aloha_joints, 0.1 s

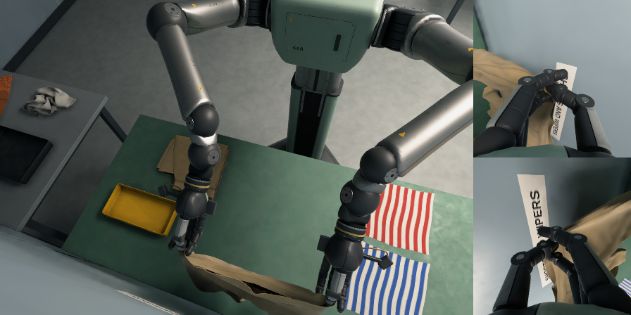R joints 119 22 -124 80 -41 -20 -33, 834 -151 538, 85 0 -53, -53 -1 -85, 0, tips 0 1 142, 23 -12 140, 0 15 151, -23 -12 139. L joints 119 29 -123 83 -41 -20 -37, 830 202 534, 85 1 -53, 53 0 85, 0, tips 0 -2 140, 23 14 139, 0 -15 150, -23 -3 143. Torso joints 914. Base. Camera 911 98 1280, -41 -25 -88, -35 93 -10
[2.077, 0.515, -2.145, 1.450, -0.709, -0.352, -0.654, 0.00, 0.000, -0.002, 0.140, 0.023, 0.014, 0.139, 0.000, -0.015, 0.150, -0.023, -0.003, 0.143, 2.084, 0.388, -2.164, 1.403, -0.724, -0.342, -0.576, 0.00, 0.000, 0.001, 0.142, 0.023, -0.012, 0.140, 0.000, 0.015, 0.151, -0.023, -0.012, 0.139, 0.914, 0.000, 0.000, 0.000]

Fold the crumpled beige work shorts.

[2.074, 0.524, -2.146, 1.471, -0.707, -0.368, -0.647, 0.00, 0.000, -0.016, 0.130, 0.023, 0.013, 0.139, 0.000, 0.012, 0.138, -0.023, 0.000, 0.141, 2.082, 0.395, -2.165, 1.424, -0.724, -0.359, -0.568, 0.00, 0.000, 0.020, 0.128, 0.023, -0.013, 0.139, 0.000, -0.015, 0.138, -0.023, -0.012, 0.139, 0.914, 0.000, 0.000, 0.000]
